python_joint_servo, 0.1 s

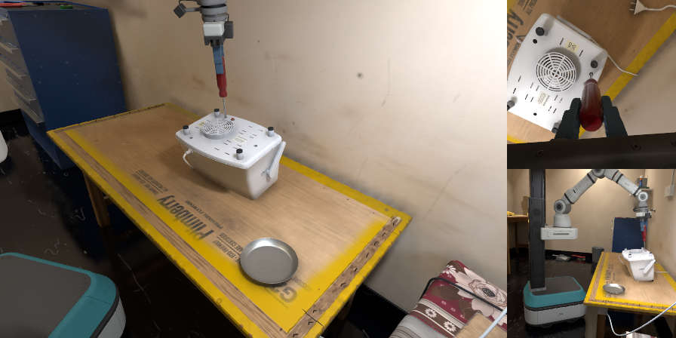R joints 42 42 82 3 48 35, 554 -430 330, 13 -7 -99, 97 20 11, 25. Torso joints 368. Base. Camera -262 -711 528, 83 18 -52, 23 -97 4
arm.servo_j([0.728, 0.739, 1.432, 0.047, 0.833, 0.619])
arm.gripper.move(0.025)
torso.move(0.368)
base.move(0.000, 0.000, 0.000)

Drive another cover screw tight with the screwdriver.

arm.servo_j([0.727, 0.740, 1.427, 0.050, 0.836, 0.107])
arm.gripper.move(0.000)
